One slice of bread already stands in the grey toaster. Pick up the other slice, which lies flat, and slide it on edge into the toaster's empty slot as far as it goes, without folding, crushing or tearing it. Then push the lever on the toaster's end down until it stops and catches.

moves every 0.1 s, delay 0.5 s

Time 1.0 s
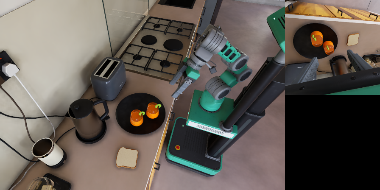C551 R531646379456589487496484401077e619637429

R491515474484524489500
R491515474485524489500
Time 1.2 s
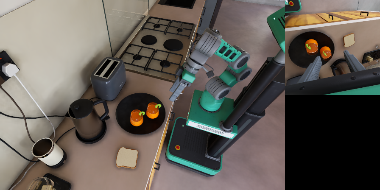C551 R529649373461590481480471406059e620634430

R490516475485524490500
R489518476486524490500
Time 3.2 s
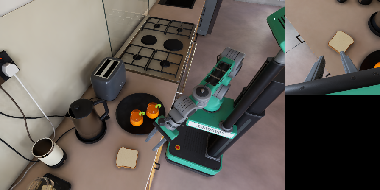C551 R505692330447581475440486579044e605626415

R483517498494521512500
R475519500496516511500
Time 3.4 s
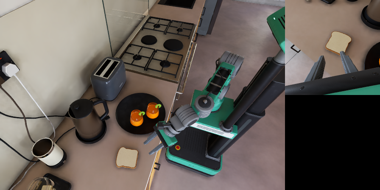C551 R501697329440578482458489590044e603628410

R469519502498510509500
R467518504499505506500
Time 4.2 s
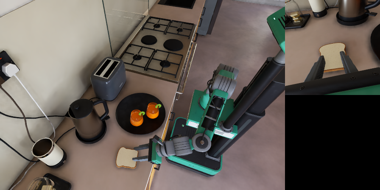C551 R483712327420559507509500600044e592644386

R493505501
R487511501500500501500
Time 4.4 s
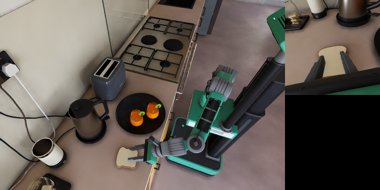C551 R478714328419558508509500600044e590647384

R486514500
R488513500
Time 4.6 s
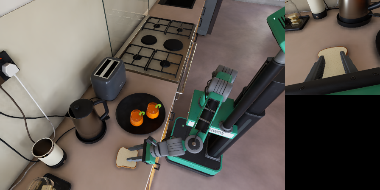C551 R477714328419558507509500600044e589647384

R491511500
R495509501
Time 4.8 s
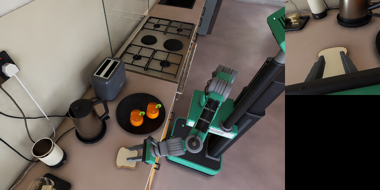C551 R477715328419558507509500600044e589647384

R498505500
R500502500
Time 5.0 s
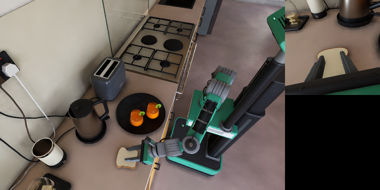C551 R474718328418557507509500600044e587649383

R502501497500499500500
R505500494500498500500
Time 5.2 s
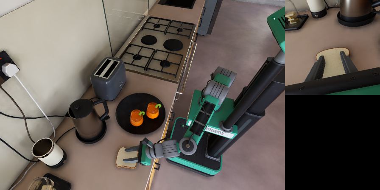C551 R471720328418557508509500600044e585651382

R508500490500498500500
R510501487500497500500
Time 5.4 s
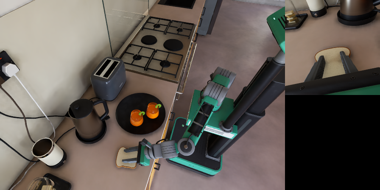C551 R471722328418557507509500600044e584652382

R513501483500496500500
R516500479500496500500
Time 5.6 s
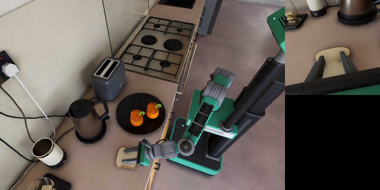C551 R471722328418557507509500600044e584652381

R518500476500495500500
R520500474500495500500
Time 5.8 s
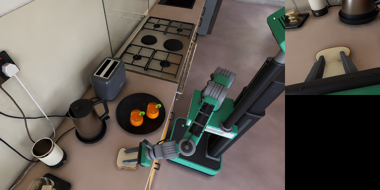C551 R472722327418557506507500600044e585652381

R520500474500495500500
R520500473500494499500
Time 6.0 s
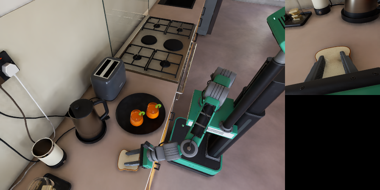C551 R474722324418557504505500600044e586652381

R519500474499494499500
R519499476499495500500
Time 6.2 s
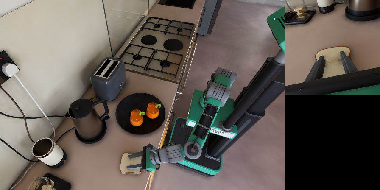C551 R478722319418557502502500600044e587652380

R516500479500496500500
R514500482500496500500
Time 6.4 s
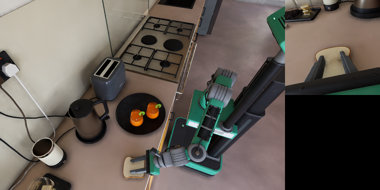C551 R482722314418557499498500600044e589652379

R511500486500497500500
R508500490500498500500
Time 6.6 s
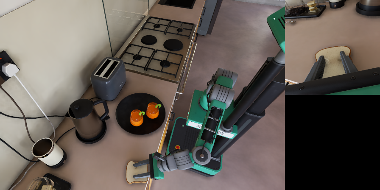C551 R486722308418557495494500600044e591652377

R504500494
R502499498500499500500
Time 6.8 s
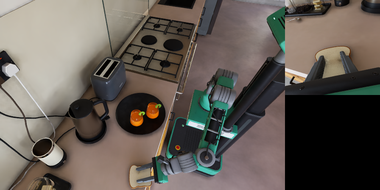C551 R490722303418557492491500600044e592653377

R504494500502498501500
R508488501505497502500
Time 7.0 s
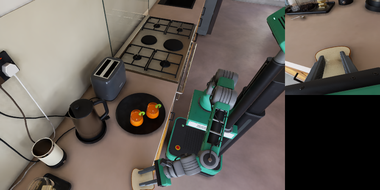C551 R493722300418557490488500599044e594653375

R511488501511495504500
R512493501516493507500
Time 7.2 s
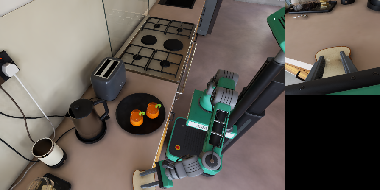C551 R494722298418557489487500599044e594653375

R514496500520490509500
R515495500522489510500
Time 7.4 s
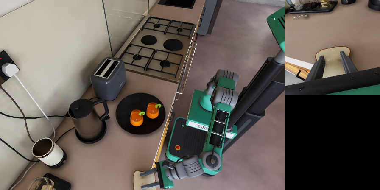C551 R495722298418557489486500599044e594653375

R516495500523489510500
R516496499523490510500
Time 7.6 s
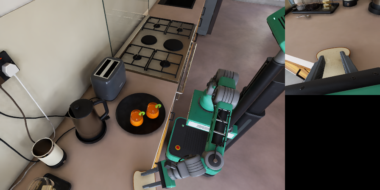C551 R497719298418556489483495598044e596652375

R516496500523490510500
R516497500523490510500
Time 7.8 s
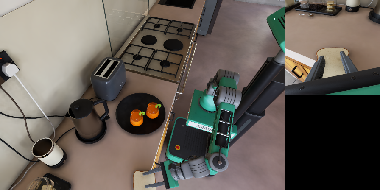C551 R500718298415552491478481596044e597652374

R514502500524491510500
R512507500525492509500
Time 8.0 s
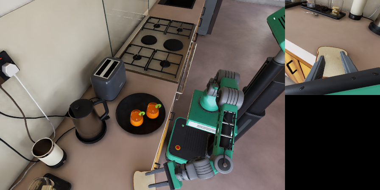C551 R503717298412547492472464589044e600652373

R510510500526493508500
R510509501525494509500
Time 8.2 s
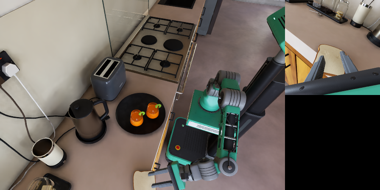C551 R506716298410542492469447579044e602652372

R510510500525494509500
R510512500525495509500
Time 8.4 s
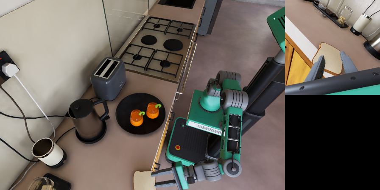C551 R510715298407537492468433567044e604653371

R506518499522496509500
R501522498518497508500
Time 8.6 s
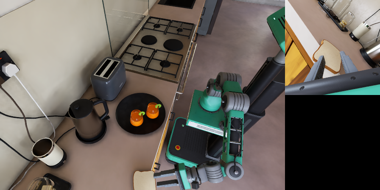C551 R512717298405532493469420551044e606655369

R491517499512499506500
R483508499507500504500
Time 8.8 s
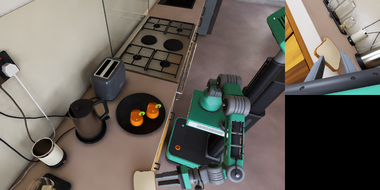C551 R514719298404527494473410534044e607658367

R477501499503500502500
R476497500
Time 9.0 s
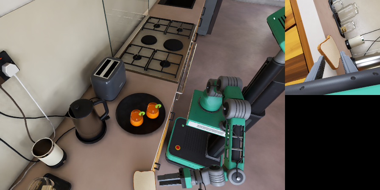C551 R516722298402521495478404516044e608662364

R479495500
R483496499
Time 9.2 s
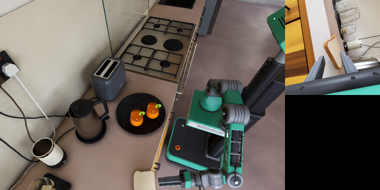C551 R516727297402517496483402504044e609668361

R490499500
R497500500e498502504
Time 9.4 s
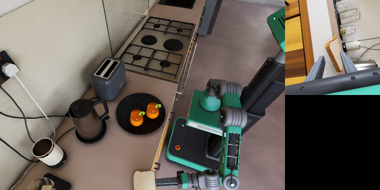C551 R511728297401514497486401500044e607672359

Re501502504
hold
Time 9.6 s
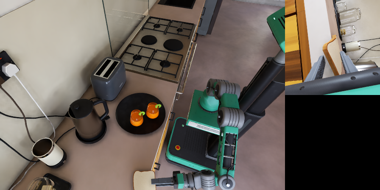C551 R506727297401514497486401499044e604672359

hold
hold
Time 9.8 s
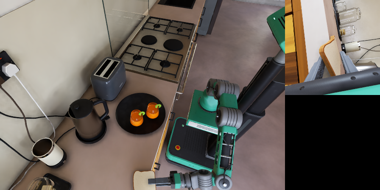C551 R503726297401514497486401499044e602672359

R500499500500500500467
hold
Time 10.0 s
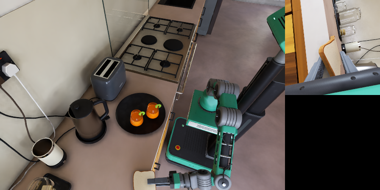C551 R503726297401514497486401499044e602673360

hold
hold
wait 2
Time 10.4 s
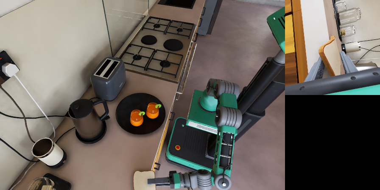C551 R503726297401514496486401499044e602673360

hold
hold
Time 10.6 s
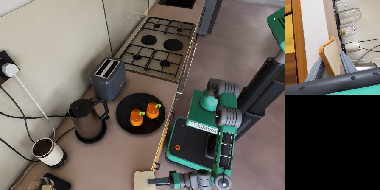C551 R503726297401514496486401499038e602673360

R500500500
R500498500
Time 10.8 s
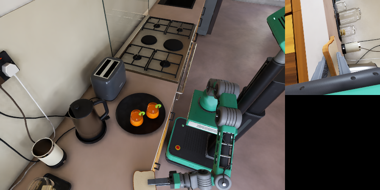C551 R503726297401514496486401499020e602673360

R500496500
R500495500500499498500
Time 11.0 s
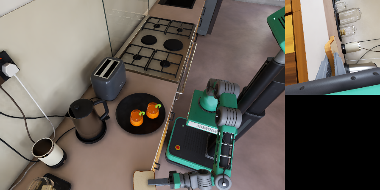C551 R503726297401514496486401499011e602673360

R499493500500499494500
R499489501500499491500
R498485500501498489500
R498483500501497487500
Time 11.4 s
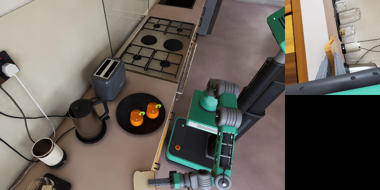C551 R503726297401514496486401499011e602673360

R499480502501497485500
R500477504501496484500
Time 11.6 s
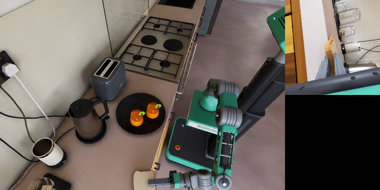C551 R503725296401515496485401499011e602671361

R501474508501495483500
R502473511502494483500
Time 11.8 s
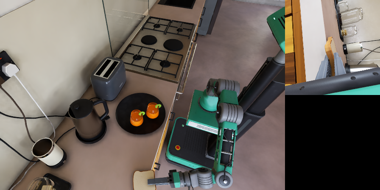C551 R503723297402521495479402499011e602666363

R502473512502495485500
R502475512502495486500
